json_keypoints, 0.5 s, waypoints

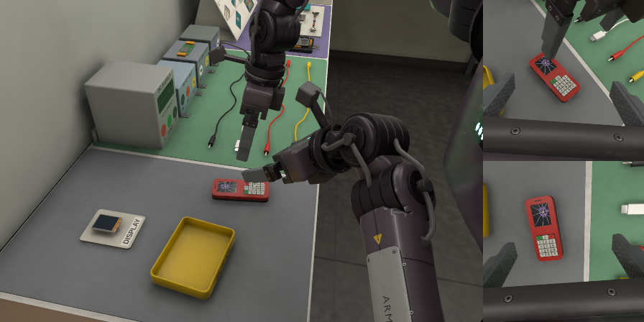R 380 -310 103, 19 12 -97, -10 -98 -15, 110. L 331 -223 123, 53 -56 -64, -73 -69 0, 110. Base. Camera 376 280 544, 2 -76 -65, -100 -4 1
{"right": {"points": [358.0, -325.2, 219.5, 387.1, -246.3, 112.0, 373.5, -374.2, 93.1]}, "left": {"points": [267.6, -156.3, 200.0, 283.5, -267.7, 122.7, 377.9, -178.4, 122.7]}, "base": [0.0, 0.0, 0.000]}

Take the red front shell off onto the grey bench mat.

{"right": {"points": [358.8, -306.8, 227.7, 389.9, -237.2, 114.5, 383.7, -366.9, 107.7]}, "left": {"points": [267.7, -156.2, 199.7, 283.6, -267.5, 122.5, 378.0, -178.2, 122.4]}}
